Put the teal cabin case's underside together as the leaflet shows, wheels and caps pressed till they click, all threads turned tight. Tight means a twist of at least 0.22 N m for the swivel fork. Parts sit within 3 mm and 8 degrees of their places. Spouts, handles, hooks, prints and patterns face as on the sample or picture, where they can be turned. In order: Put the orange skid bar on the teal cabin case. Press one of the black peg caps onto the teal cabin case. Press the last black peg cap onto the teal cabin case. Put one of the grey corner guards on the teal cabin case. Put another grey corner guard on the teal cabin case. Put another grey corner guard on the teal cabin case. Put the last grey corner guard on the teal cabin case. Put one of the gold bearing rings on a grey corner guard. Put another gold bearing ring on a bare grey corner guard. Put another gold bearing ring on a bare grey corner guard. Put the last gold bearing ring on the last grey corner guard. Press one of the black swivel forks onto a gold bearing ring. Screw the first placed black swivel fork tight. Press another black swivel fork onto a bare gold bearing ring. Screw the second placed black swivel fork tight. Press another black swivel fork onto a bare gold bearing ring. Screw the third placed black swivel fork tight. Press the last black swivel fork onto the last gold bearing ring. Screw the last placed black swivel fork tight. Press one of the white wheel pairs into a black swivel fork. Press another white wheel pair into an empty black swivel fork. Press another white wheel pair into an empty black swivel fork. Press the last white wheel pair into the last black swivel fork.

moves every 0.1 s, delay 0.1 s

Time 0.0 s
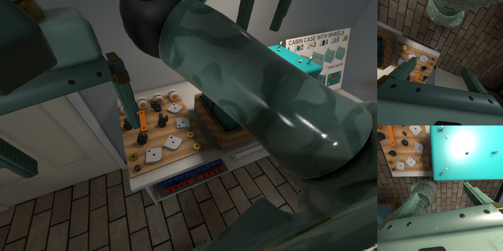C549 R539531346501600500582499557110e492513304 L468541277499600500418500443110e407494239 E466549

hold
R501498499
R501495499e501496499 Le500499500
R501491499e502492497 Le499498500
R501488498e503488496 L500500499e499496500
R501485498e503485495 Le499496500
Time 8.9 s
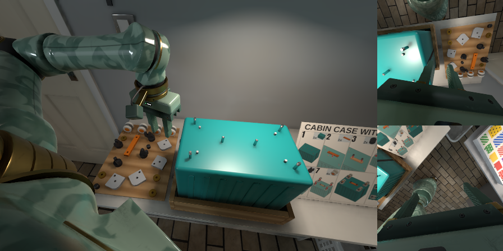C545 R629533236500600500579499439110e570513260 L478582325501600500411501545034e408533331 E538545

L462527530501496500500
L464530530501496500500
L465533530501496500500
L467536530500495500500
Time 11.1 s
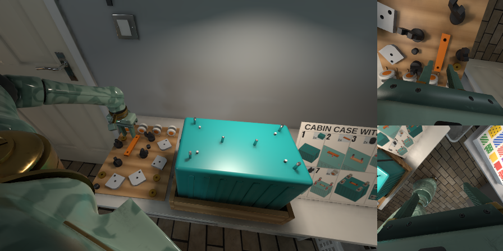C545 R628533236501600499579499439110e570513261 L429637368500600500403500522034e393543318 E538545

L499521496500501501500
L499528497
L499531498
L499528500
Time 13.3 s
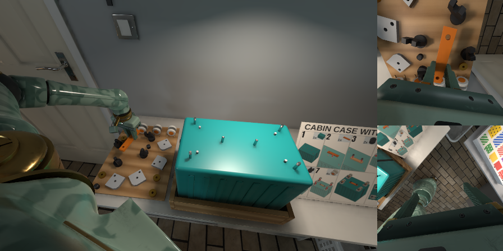C545 R628533236501600499579499439110e570513261 L436633366499600501409499542022e393543318 E538545

L532454491499518501500
L533455489499517501500
L535456488500517500500
L535458486500517500500
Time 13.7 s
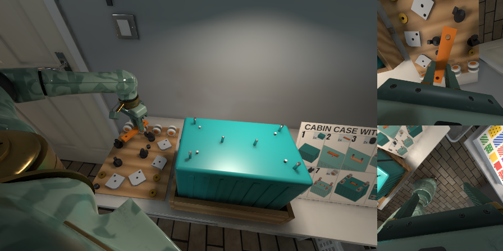C545 R628533236501600499579499439110e570513261 L449614362499600501422498563022e394541319 E538545

L535458485499517500500
L537459484499517500500
L538462484499516500500
L540463483500516500500e522491520
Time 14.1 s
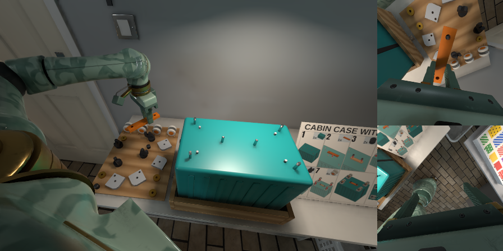C545 R628533236501600499579499439110e570513261 L464597356499600501439499579022e400540324 E538545

L541466483500516500500e527487521
L543468483500516500500
L545472482499516500500
L547475482499515500500
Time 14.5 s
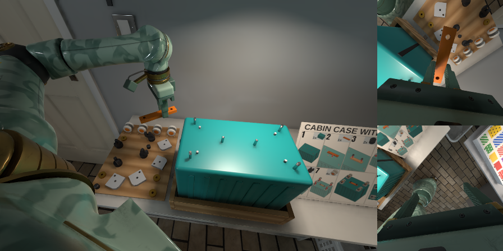C545 R629533236501600499579499439110e570514261 L482584349499600501459499591022e412535333 E538545

L548478481500515500500
L549482480500514499500
L550485478500513499500
L550488478500513499500
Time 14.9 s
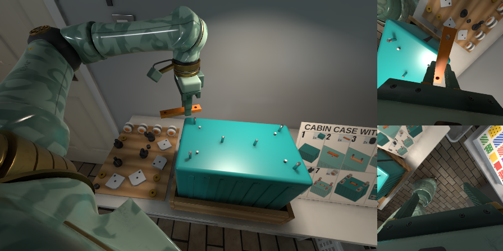C545 R629533236501600499579499439110e570514261 L500577342499600501476499597022e426530339 E538545

L550490478500513500500
L551492478500513500500
L550494478500513499500
L545497479500512499500
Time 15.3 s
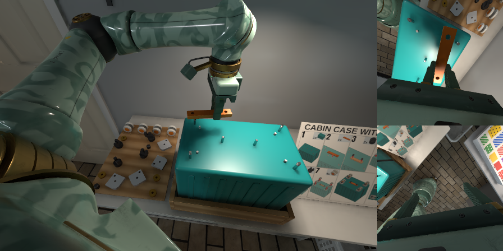C545 R629533236501600499579499439110e570514261 L524573332499600501497499600022e453525342 E538545

L538499482500512499500
L525502488500510499500
L513503494500507499500
L504503498
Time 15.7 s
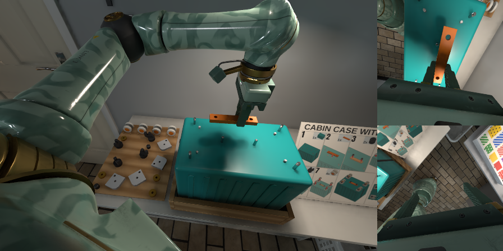C545 R628533236500600499579499439110e570514261 L536574326499600501512499599022e465525341 E538545

hold
hold
L500499500
hold
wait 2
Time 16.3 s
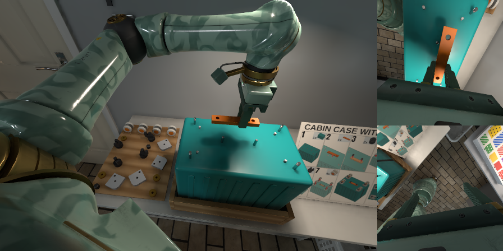C545 R629533236501600499579499439110e570514261 L536574326500600501512499599022e466526341 E538545

L503504496
L508510492
L512519488500501500500
L514525487
L510523490
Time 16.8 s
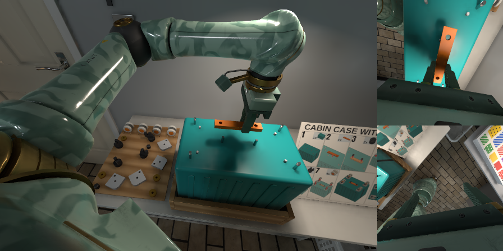C545 R629533236501600499579499439110e570514261 L540580323499600501513499599022e471530340 E538545

L504517495
L500514499
L499515500
L500514500
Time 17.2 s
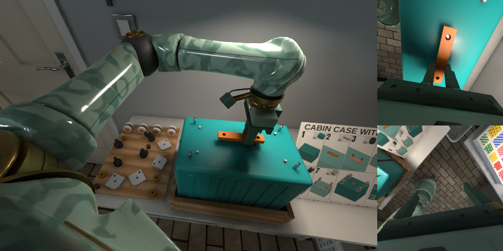C545 R629533236501600500579499439110e570514261 L542587321500600501513499599022e472534341 E538545

L500511500
hold
L499502499
hold
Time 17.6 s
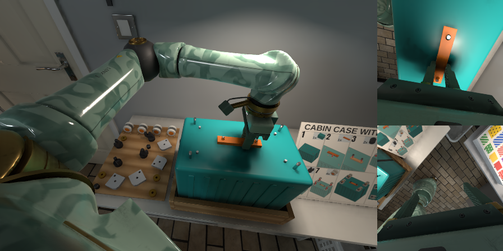C545 R629533236501600500579499439110e570513261 L542591321500600501513499599022e472536341 E538545

hold
L500499500500500500513
hold
hold
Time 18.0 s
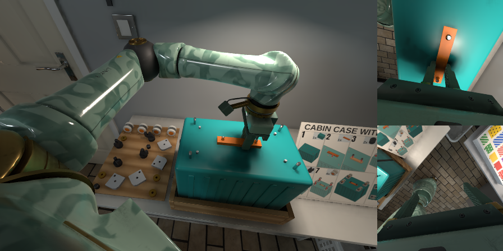C545 R629533236501600500579499439110e570514261 L542591321500600501513499599035e472536341 E538545

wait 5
L499499499
hold
hold
hold
L500493500
L498485500
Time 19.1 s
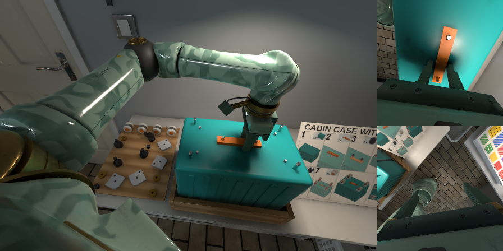C545 R629533236500600499579499439110e570514261 L542591321500600501513499599035e472536341 E538545

L490475503500504500500
L480470508500508500495
L466474515500510500500
L456483519500510500500
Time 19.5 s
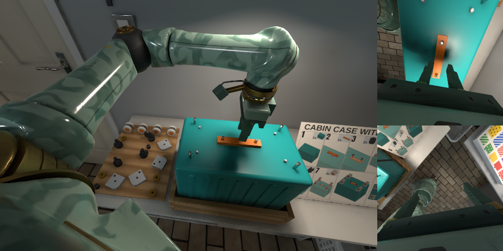C545 R629533236500600500579499439110e570514261 L536581324500600501520499598030e468531341 E538545

L450492521500510500500e448505505
L449497522500510501500e448510502
L448500522500511501500
L449502521500511501500
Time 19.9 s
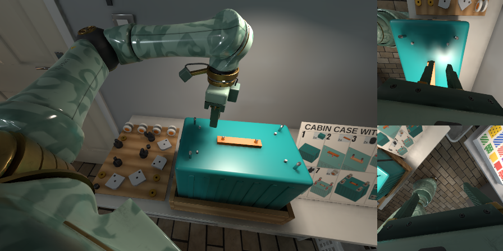C545 R628533235500600500579499439110e570513260 L514577334500600501536499593030e442532343 E538545

L449507521500511501500
L450510521500512501500
L451515520500513501500
L453520520500513500500
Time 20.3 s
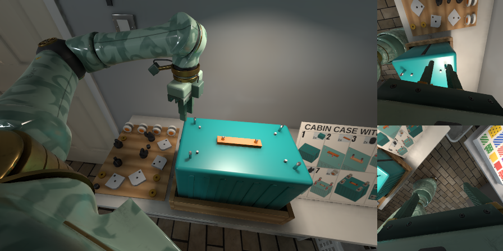C545 R628533235500600500579499439110e570513260 L493581342500600500551500586030e421537338 E538545

L456527519500514500500
L460532518501514501500
L464537517501514501500
L468540516500514501500
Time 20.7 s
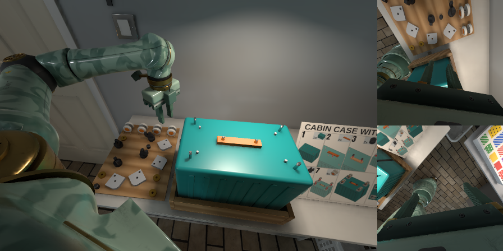C545 R628533235500600500579499439110e570513261 L476595350499600500567500574030e407542330 E538545

L471542516500514500500
L472544515501513500500
L472544515501513500500
L472543515500513500500
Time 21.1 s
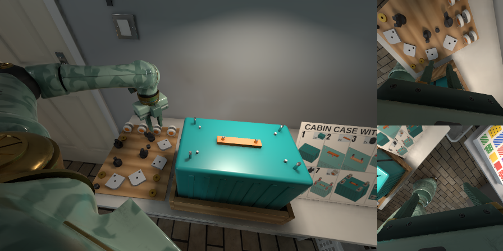C545 R628533235500600500579499439110e570513260 L464613356499600500580501559030e400544325 E538545

L472543516500514500500
L472542516501514500500
L476538513501514500500
L480533510501512500500
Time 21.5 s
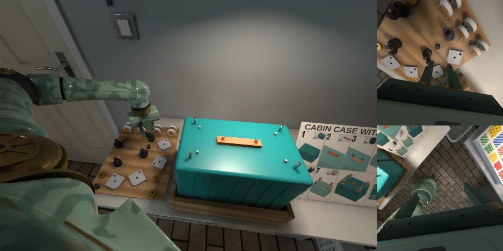C545 R628533235501600500579499439110e570513260 L452631362498600500591502542030e399547323 E538545

L488523506501509500500
L495513503501505500500
L499505501500502500500
hold
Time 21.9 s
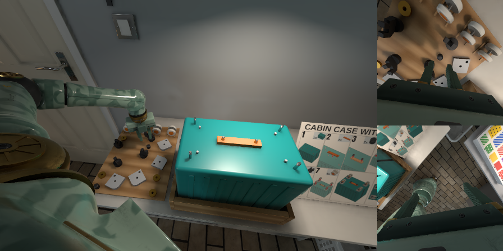C545 R628533235501600500579499439110e570513260 L449638364498600500594502534030e400549324 E538545

hold
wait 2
L500504499
L500510499
L501519499
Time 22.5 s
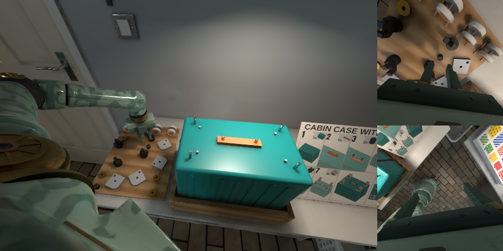C545 R628533236501600500579499439110e570513261 L449640364498600500594502534030e400549324 E538545

L501525500
L500527499
L499523500
L500516499
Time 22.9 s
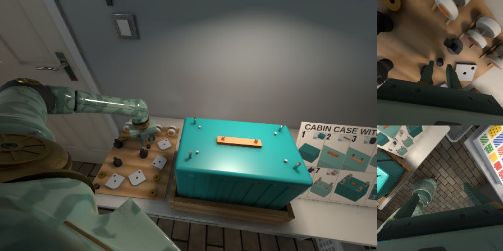C545 R628533235501600499579499439110e570513260 L449649364498600499594502534030e403553325 E538545

L500509500e504500503
L500504500e503500502
Le501499501
hold
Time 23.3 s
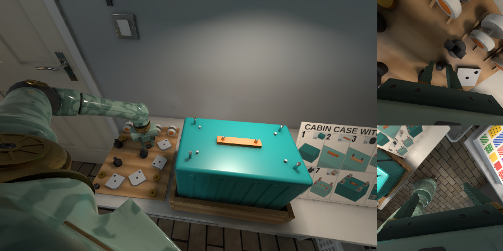C545 R629533236501600500579499439110e570513261 L449653364498600500594502534030e405555327 E538545

L500499500500500500469
L500499500
hold
hold
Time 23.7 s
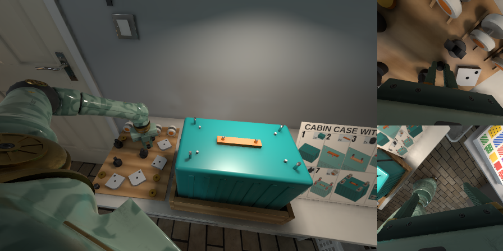C545 R628533235501600500579499439110e570513261 L449653364498600500594502534018e405554327 E538545

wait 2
L500493499
L501484499500501500500
L505470498500505500500
L511459496500510500500
L518453492500513500500
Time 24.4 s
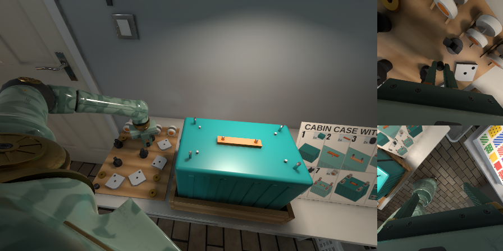C545 R628533235501600499579499439110e570513260 L450644364498600500596502529018e402550325 E538545

L523453490500514500500
L526453487499514500500
L526452485499514500500
L525452483499513500500
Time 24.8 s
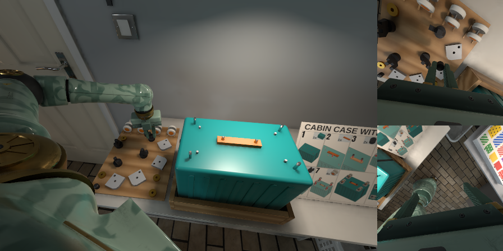C545 R628533235501600499579499439110e570513260 L460625359499600500599501510018e401546325 E538545

L524452482499513500500
L524453481499513500500
L524453480500514500500
L526455480500514500500
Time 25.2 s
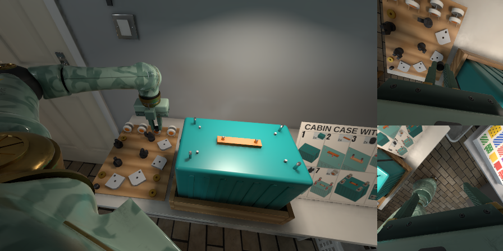C545 R628533235501600499579499439110e570513261 L470605352499600500600501492018e403544327 E538545

L528457479499513500500
L533460479499513500500e526491518
L536463478499514500500
L540468478500514501500
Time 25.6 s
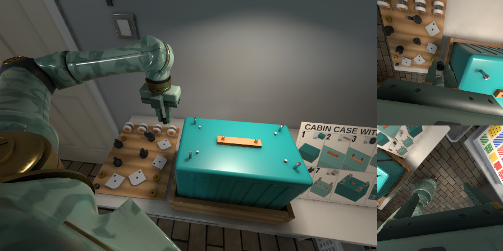C545 R628533235501600499579499439110e570513260 L483587344499600501596501473018e414540334 E538545

L543474477500513500500
L546480477500512500500
L547484476499512500500
L549488476500512500500
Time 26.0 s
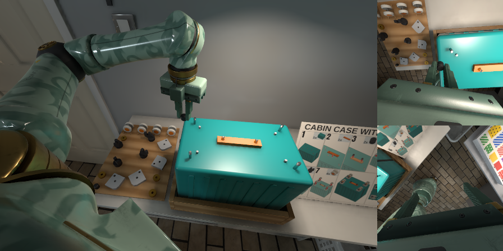C545 R628533235501600499579499439110e570513261 L499578336499600501590501457018e428537340 E538545

L549491476500512499500
L544496478500511499500
L537499481500510499500
L524502488500508499500
